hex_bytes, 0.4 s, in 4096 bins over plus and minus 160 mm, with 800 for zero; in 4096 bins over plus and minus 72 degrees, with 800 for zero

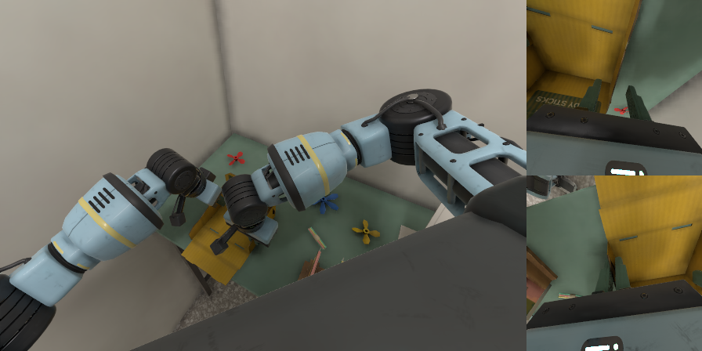R -20 565 273, 7 99 12, -86 0 51, 6. L -132 538 379, 21 91 34, -85 0 52, 45. Base. Head -21 50. Camera 596, 0 76 65, 100 0 0

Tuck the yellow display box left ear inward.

800800800800800800FFFAD39B466E80080080097B800800800800800
